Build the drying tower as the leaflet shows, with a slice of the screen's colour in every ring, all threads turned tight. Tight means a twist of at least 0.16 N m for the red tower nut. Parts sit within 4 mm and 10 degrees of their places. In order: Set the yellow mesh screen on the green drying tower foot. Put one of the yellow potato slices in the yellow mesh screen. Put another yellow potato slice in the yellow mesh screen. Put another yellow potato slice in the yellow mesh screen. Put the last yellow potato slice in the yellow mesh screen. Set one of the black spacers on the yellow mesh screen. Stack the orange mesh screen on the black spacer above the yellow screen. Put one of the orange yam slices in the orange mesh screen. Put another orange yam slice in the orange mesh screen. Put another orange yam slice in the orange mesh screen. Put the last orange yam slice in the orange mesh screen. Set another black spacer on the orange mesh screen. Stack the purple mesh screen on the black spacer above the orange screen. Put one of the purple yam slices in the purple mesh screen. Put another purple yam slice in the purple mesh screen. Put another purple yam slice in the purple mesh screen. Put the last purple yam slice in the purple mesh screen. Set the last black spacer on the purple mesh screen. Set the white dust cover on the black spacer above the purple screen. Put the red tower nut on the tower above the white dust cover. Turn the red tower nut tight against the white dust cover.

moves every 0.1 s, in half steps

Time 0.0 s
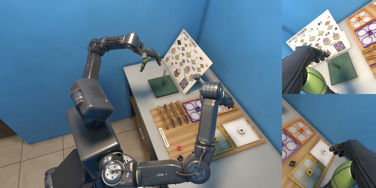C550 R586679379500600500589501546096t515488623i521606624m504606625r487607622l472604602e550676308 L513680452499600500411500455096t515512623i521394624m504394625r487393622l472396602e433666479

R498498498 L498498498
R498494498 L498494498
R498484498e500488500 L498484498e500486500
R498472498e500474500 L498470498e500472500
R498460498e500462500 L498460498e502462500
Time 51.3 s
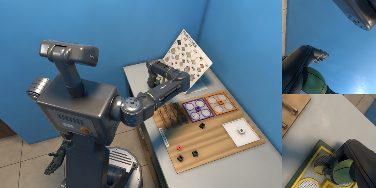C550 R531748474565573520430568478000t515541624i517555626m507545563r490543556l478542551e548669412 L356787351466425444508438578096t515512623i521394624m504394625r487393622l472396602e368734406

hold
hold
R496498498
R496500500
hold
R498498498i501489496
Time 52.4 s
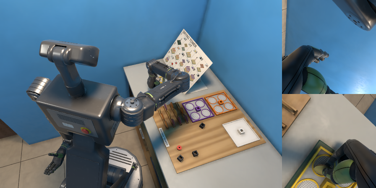C550 R530749474565573520430568478000t515541624i517555626m507545563r490543556l478542551e548670412 L356787351466425444508438578096t515512623i521394624m504394625r487393622l472396602e368734406

Rt500497500i500503500
Rt500495500i499505500
R498496498t500488500i498510499m500498503r500498504l501498502
R487490493t500491500i499507500m500499503r500499504l501497503
R471482485i499504500m500499507r500498507l500499504
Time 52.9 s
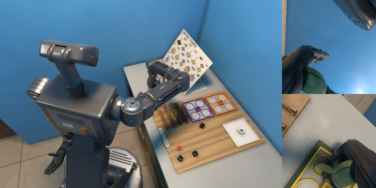C550 R529748474565573520430568478009t515530624i515565625m507544565r490541559l479540553e548669412 L356787351466425444508438578096t515512623i521394624m504394625r487393622l472396602e368734406

R465472469500498504500l500499504e511480491
R468466453499498510500r500500504
R485474442496498522500i500499500m499500502r500500502
R501486440495498532500m499500502r500500502l501500502
R511492443495498536500m500500502
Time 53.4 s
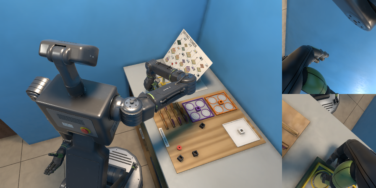C550 R523742462553582520422557476010t515529624i515565626m506543571r490540565l479539557e556666403 L356787351466425444508438578096t515512623i521394624m504394625r487393622l472396602e369734405

R511494443493496537500m500500502
R511494441493496537500m500500502r500500501l500500501
R513494439493498537500m500500502
R514494437491500537500
R512494435489500537500
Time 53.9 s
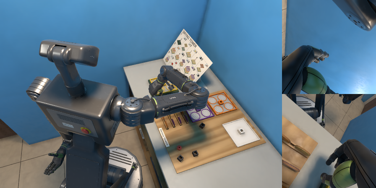C550 R525741446521597515408525471010t515529624i515565626m506543574r490541566l479539559e565668384 L356786351466425444508438578096t515512623i521394624m504394625r487393622l472396602e369734405

R512494433491500535500
R512494437491500533500
R509498449492500521500
R505502464495500510500
R500502482
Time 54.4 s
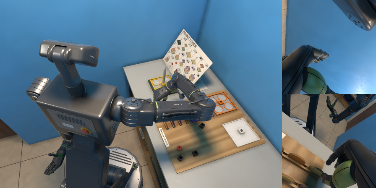C550 R528741431498600509405501470010t515529624i515565626m506543574r490541566l479539559e568669370 L356786351466425444508438578096t515512623i521394624m504394625r487393622l472396602e369734405

R499500494500500502500
hold
hold
hold
hold
R498514502500500498500t500505500i500494500e499498510
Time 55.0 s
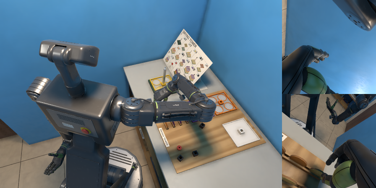C550 R528741430497600509405500470010t515529624i515565626m506543574r490541566l479539559e568669369 L356786351466425444508438578096t515512623i521394624m504394625r487393622l472396602e369734405

R498528502
R498532502i501493500
R498530500t500504500i501493500
R498520500t500504500i501494500
R498508500t500504500i501494499
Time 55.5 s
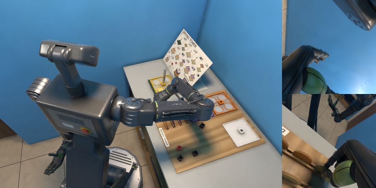C550 R528749431498600508405500470000t515535624i516556626m506543574r490541566l479539559e567671372 L356786351466425444508438578096t515512623i521394624m504394625r487393622l472396602e368734405

Rt500504500
Rt500502499i500496499
R498494500t500506498i501493498m500500499r500500499l500501499
R498490500t501510497i502488496m500500497r500500497l501500498
R498478500t501511496i502488495l501500497
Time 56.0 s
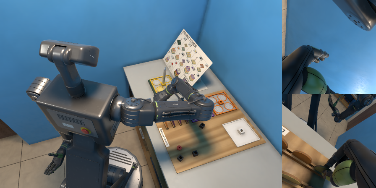C550 R527748431498600509405500470000t515537624i517552626m506543573r490541565l479539558e567670372 L356786351466425444508438578096t515512623i521394624m504394625r487393622l472396602e368734405

R498466500t501512496i502488496m500500497r500500497l501501497
R500454498m500500497r500500497l501500497
R500452500m500500497r500500497l500500498
R498468500m500500497r500500497l500500498
hold
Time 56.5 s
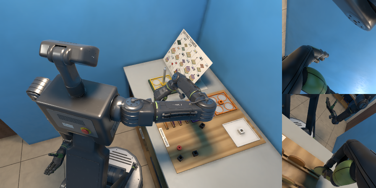C550 R527739431498600509405500470000t515538624i517551626m506543568r490540560l479539554e568667369 L356786351466425444508438578096t515512623i521394624m504394625r487393622l472396602e368734405

Rm500500497r500501497l500501498
hold
Rm500500497
Rt502512496m500501498r499501498l500501499
hold
hold
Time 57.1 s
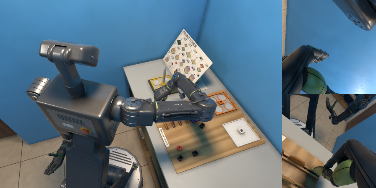C550 R527739431498600509405500470000t515538624i517551626m506544564r490542556l478541551e568667369 L356786351466425444508438578096t515512623i521394624m504394625r487393622l472396602e368734405

hold
R503484516501498494500
R511472533501496488500
R517476552504490480500
R523488562506484472500e489488561
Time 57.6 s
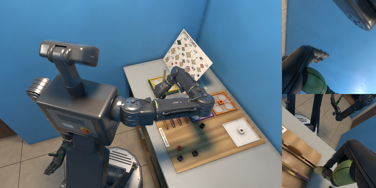C550 R530735437505599510406508466000t515538624i517551626m506544564r490542556l478541551e567667375 L356786351466425444508438578096t515512623i521394624m504394625r487393622l472396602e368734405

R522496566509480469500
R524498566511480469500
R522502564513480469500
R523502562513480469500
R523504560515478471500
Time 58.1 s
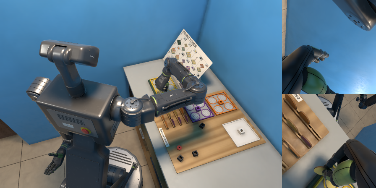C550 R539735457532592524422540451000t515538624i517551626m506544564r490542556l478541551e563665391 L356786351466425444508438578096t515512623i521394624m504394625r487393622l472396602e368734405

R525506560517478471500
R525510558517478471500e483496533
R523512556518478474500e483496533
R523518552518480476500e486502525
R524526548516482479500t503512496m500501499r500501499l500501500e486510521
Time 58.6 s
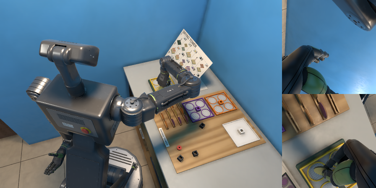C550 R546739474546577545445564446000t515538624i517551626m506544564r490542556l478541551e558665400 L356786351466425444508438578096t515512623i521394624m504394625r487393622l472396602e369734405

R517530534511486487500
R512526519
R505514507502498498500
hold
hold
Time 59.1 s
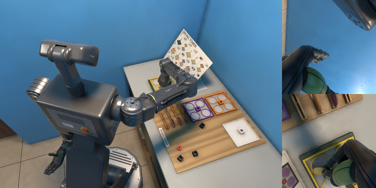C550 R548744478546573550451569446000t515538624i517551626m506545563r490543556l478542551e556668403 L356787351466425444508438578096t515512623i521394624m504394625r487393622l472396602e368734405

hold
R498498498
hold
R500506500
R504516502
R506522505
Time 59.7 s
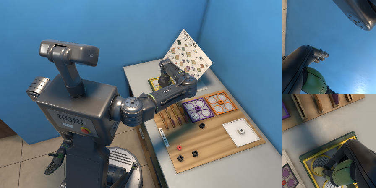C550 R549747479546573550451568446000t515538624i517551626m506545563r490543556l478542551e555669403 L356786351466425444508438578096t515512623i521394624m504394625r487393622l472396602e368734405

R504520502
R500514500
hold
hold
hold
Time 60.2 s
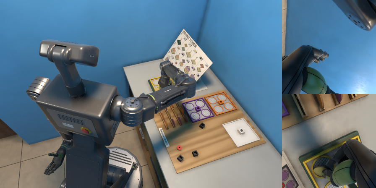C550 R549749479546573550451569446000t515538624i517551626m506545563r490543556l478542551e555670404 L356787351466425444508438578096t515512623i521394624m504394625r487393622l472396602e368734405

hold
hold
R500496500t502506498i501495498
Rt500499500i500501500
R500496500t500498500i500502501
Rt500497500i499505501
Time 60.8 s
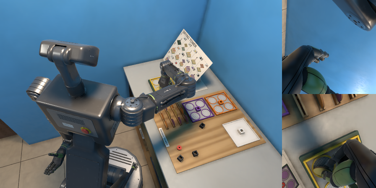C550 R550749479546573550451569446000t515535625i517552626m506545563r490543556l478542551e555670404 L356786351466425444508438578096t515512623i521394624m504394625r487393622l472396602e368734405

Rt500491500i498517501m500499503r500499502l500499501
R498496498t500490500i498515499m500499506r500497503l501498505
R489490487t500496500i499509499m500499504r500498506l500499503
R478482472t500501500i500501499m500499506r500499504l501499505
R476468452498502502500i500499500m500499505l501499504
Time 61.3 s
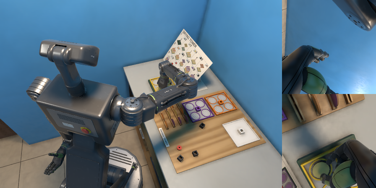C550 R547747476546573550451568446012t515528625i516566625m507543570r490540562l478540556e556669402 L356787351466425444508438578096t515512623i521394624m504394625r487393622l472396602e368734405

R478460434495506508500m500500505r500500502
R489464419489510515500r500500502l500499502e531478449
R502476410482514522500m500500502r500500502e529482444
R506482410479518528500r500500502l500500501
R506484412479520530500r500500502
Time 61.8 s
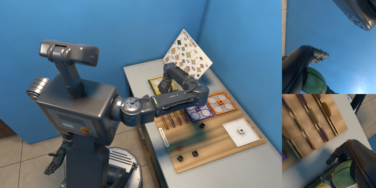C550 R545740453537586535433551445010t515529625i516565625m507543574r490540565l478539559e564665387 L356786351466425444508438578096t515512623i521394624m504394625r487393622l472396602e369734405

R503484420481520528500r500500502
R500486428483520529500
R500488436485522531500
R499490440487522531500
R497492442487522529500
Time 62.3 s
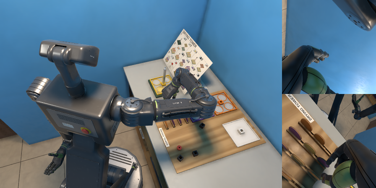C550 R545737434516597517413522455010t515529625i516565625m507543574r490540566l478539559e568664371 L356786351466425444508438578096t515512623i521394624m504394625r487393622l472396602e369734405

R495494443489522529500
R493500441490522527500
R493506443492520525500
R492516459495512516500
R494522475497506506500
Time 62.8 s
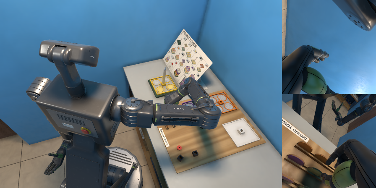C550 R543740420498600509405501469010t515529625i516565625m507543574r490540566l478539559e569664358 L356786351466425444508438578096t515512623i521394624m504394625r487393622l472396602e369734405

R495516491
hold
hold
R500498500
R500500500t500505500i500495500
R500514500500500502500
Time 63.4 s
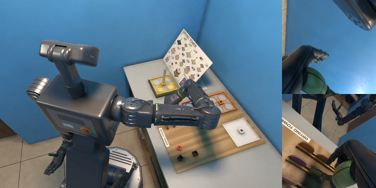C550 R543742419498600508405500470009t515530625i516564626m507543574r490540566l478539559e569665358 L356786351466425444508438578096t515512623i521394624m504394625r487393622l472396602e369734405

R500528500t500505500i500495500
R500532502t500505500i501495500
R500526502t500505500i501495500e499504510
R498518500t500505500i501495500e501498512
R498508500t499505500i500495500e500500504
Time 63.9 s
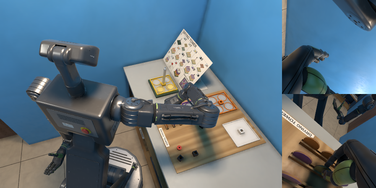C550 R543749419497600508405499470000t515538625i517556626m507543574r490540566l478539559e569666361 L356786351466425444508438578096t515512623i521394624m504394625r487393622l472396602e369734405

Ri500495500e500502500
Rt500504498i500497498
R498494500t501508497i501493497m500500498r500501498l501500498
R498488502t502512495i502489495m500500497r500500497
R498476502m500500497r500500497l501500497
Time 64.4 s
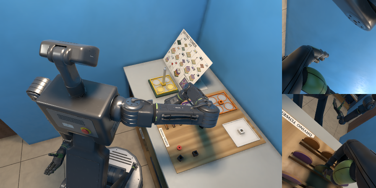C550 R543748419497600508405499470000t515540624i516554625m507543572r490540564l479539558e569666361 L356786351466425444508438578096t515512623i521394624m504394625r487393622l472396602e369734405

R498466500m500500497r500500497
R498456500i502489496m500500497r500500497l501500498
R498454500m500500497r500500497l500500498
R498470500
R498488500m500500497r500501497l500500498
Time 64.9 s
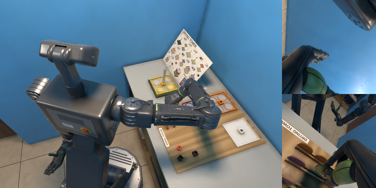C550 R543739419497600508405500470000t515540624i517554625m507543568r490540560l479539555e569664357 L356786351466425444508438578096t515512623i521394624m504394625r487393622l472396602e369734405

hold
Rm500500497r500501497l500501498
R498494504
R493478513500500498500m500501498r500501498l500501499
R487464531501498494500
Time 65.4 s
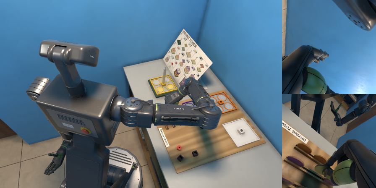C550 R543737420497600508405500470000t515540624i517554625m507544564r490541557l478540552e569664358 L356786351466425444508438578096t515512623i521394624m504394625r487393622l472396602e369734405

R478468562503496484500
R470480592508494475500m500501499r499502499l500501499
R465492605511490469500e489496597
R464500607511490465500
R465506605511490465500
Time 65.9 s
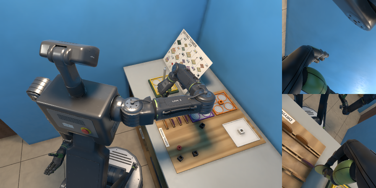C550 R537733444519597516410524464000t515540624i517554625m507545563r490543555l478542551e567663379 L356786351466425444508438578096t515512623i521394624m504394625r487393622l472396602e368734405

R463510603513490465500
R463514601513488465500
R465516601513488465500
R465520601513488465500e437498597
R467522599513490465500e427500594
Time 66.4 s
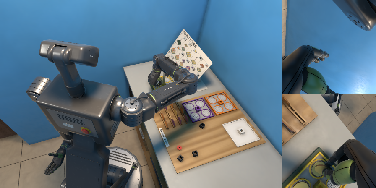C550 R529736470544586528424552460000t515540624i517554625m507545563r490543555l478542551e553664407 L356787351466425444508438578096t515512623i521394624m504394625r487393622l472396602e368734405

R472524592511492471500e427510580
R477526578508492481500e432518564
R485524555505496488500e448518542
R495520532e468514521
R501510512
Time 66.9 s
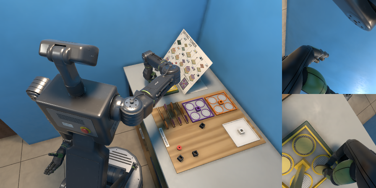C550 R523743492558573536438568461000t515540624i517554625m507545563r490543555l478542551e537667422 L356787351466425444508438578096t515512623i521394624m504394625r487393622l472396602e369734405

hold
R500498498
hold
R500500498
R502512500502498500500
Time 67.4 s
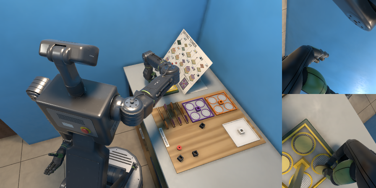C550 R523744492558573536438568461000t515540624i517554625m507545563r490543555l478542551e537668423 L356787351466425444508438578096t515512623i521394624m504394625r487393622l472396602e369734404

R506522501
R506524501
R502518500
R500510500
hold
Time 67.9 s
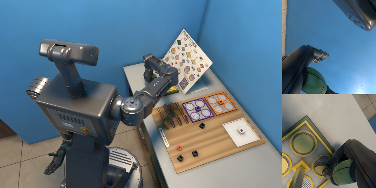C550 R524749493557573537438568461000t515540624i517554625m507545563r490543555l478542551e536671423 L356787351466425444508438578096t515512623i521394624m504394625r487393622l472396602e369734404

hold
hold
hold
R502498496
R502496496
hold
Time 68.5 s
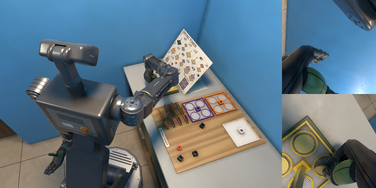C550 R524749493557573537438568461000t515540624i517554625m507545563r490543555l478542551e536671423 L356787351466425444508438578096t515512623i521394624m504394625r487393622l472396602e369734404

hold
hold
Rt501505499i501494498
R500496500t500499500i500499500
Rt500498500i500502500
Rt500496500i499504500
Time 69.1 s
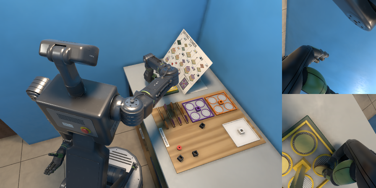C550 R524749493557573537438568461000t515538624i516555626m507545563r490543555l478542551e536671423 L356787351466425444508438578096t515512623i521394624m504394625r487393622l472396602e369734404

R500498498t500491500i499510500m500500502r500499502l500499501
R498498496m500498506r501496504l501497503
R489492489m500499504r500499505l501498505
R480484480m500498505r500499503l501499503
R477470466m500498504r500501505l500500502
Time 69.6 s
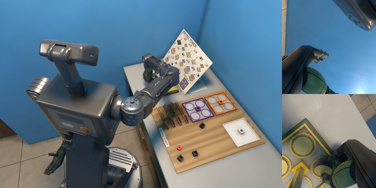C550 R522747491557573537438568461010t515529624i516565626m507544568r490541560l478539555e537670422 L356787351466425444508438578096t515512623i521394624m504394625r487393622l472396602e369734404

R485460448498500504500m500499504l500500502
R514466431493502513500
R543480420488506523500m499501502r500500502l501500502e568484436
R560488415485508531500
R562488415485508533500m500501502r500499501l500500502
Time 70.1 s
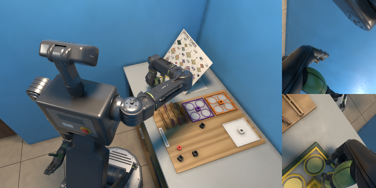C550 R527741473547583530428556458010t515529624i516565626m506543573r490541565l479539558e552665408 L356787351466425444508438578096t515512623i521394624m504394625r487393622l472396602e368735405

R558490415487508533500r500499501
R553490420487508533500l500500501
R549492424487510533500
R544492430489514533500
R540494431489514533500
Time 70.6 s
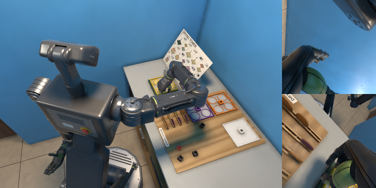C550 R540739453523596518413529460010t515529624i516565626m507543574r490540566l479539559e564667386 L356786351466425444508438578096t515512623i521394624m504394625r487393622l472396602e368734405

R540494431489512531500
R541494425491510529500e516496437
R541496419494510526500e514494431
R537500419495508516500e512490435
R529504424 Le498500502
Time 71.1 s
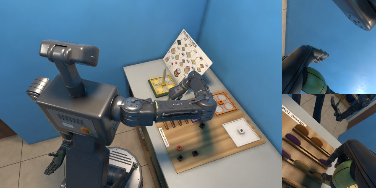C550 R551739431498600509405501469010t515529624i516565626m507543574r490540566l479539559e568666368 L356786351466425444508438578096t515512623i521394624m504394625r487393622l472396602e368734405

R517508447500502502500
R509514471
R503510488498500500500
R500502496
hold
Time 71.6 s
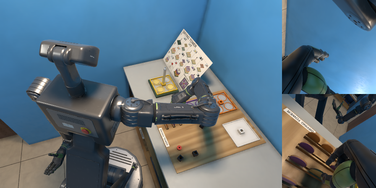C550 R554741423497600509405500470010t515529624i516565626m507543574r490540566l479539559e569665362 L356786351466425444508438578096t515512623i521394624m504394625r487393622l472396602e369734405

hold
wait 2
R496498502
R496498504
hold
hold
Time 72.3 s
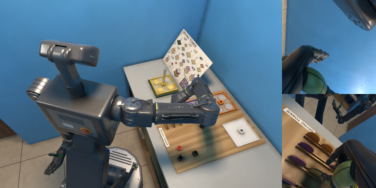C550 R554741423497600509405500470010t515529624i516565626m507543574r490540566l479539559e569665362 L356786351466425444508438578096t515512623i521394624m504394625r487393622l472396602e369734405

hold
R498514500t500505500i500494500
R500528500
R500534500t500505500i500493500
R498530500t500504500i501493500
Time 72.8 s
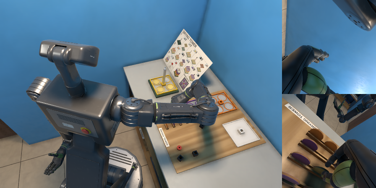C550 R554747423497600508405500470002t515534624i516558626m507544574r490540566l479539559e569667364 L356786351466425444508438578096t515512623i521394624m504394625r487393622l472396602e369734405

R498518500t500504500i501493500
R498508500t500504500i501493499
Rt500504500
Rt500502499i500496499
R498494500t501506498i501493498m500500499r500500499l500500499
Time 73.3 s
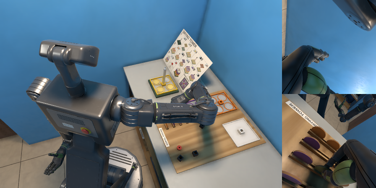C550 R554749423497600509405500470000t515537625i516553626m507544574r490540566l479539559e568668365 L356786351466425444508438578096t515512623i521394624m504394625r487393622l472396602e369734405

R498488500t501510496i502488496m500500497r500500497l501500497
R498476502t501512496i502487495
R498466502t501513496m500500497r500500497l501501497
R498456500m500500497r500500497
R498452498t501512496m500500497r500500497l500500498
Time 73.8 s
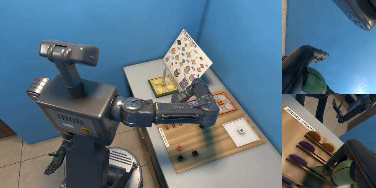C550 R554741423497600509405500470000t515538624i517552626m507544569r490540561l479540555e569666362 L356786351466425444508438578096t515512623i521394624m504394625r487393622l472396602e369734405

R496468500t502511496m500500497r500500497l500500498
hold
Rm500500497r500501497l500501498
hold
R498496502500502498500t502512496m500500497l500501498
